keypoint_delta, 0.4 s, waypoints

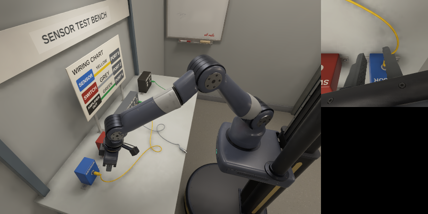R -220 616 375, -29 96 -3, 9 0 -100, 30. Base. Camera 1583, -1 64 77, 100 2 0

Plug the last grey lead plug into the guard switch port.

R554501545488501461532500476 B500500500
